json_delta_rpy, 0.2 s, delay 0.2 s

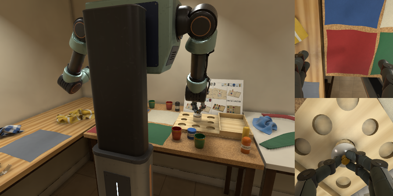R 537 -214 100, 0 0 -100, 63 77 0, 6, tips 0 -12 145, 12 11 147, -12 11 147. L 406 359 223, 0 -1 -100, 0 -100 1, 126, tips 0 75 145, 12 -74 147, -12 -74 147. Base. Camera -592 -282 510, 90 34 -28, 35 -94 -2

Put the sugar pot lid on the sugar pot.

{"right": {"position": {"x": -0.2, "y": -0.1, "z": -3.6}, "grip": 0.00}}
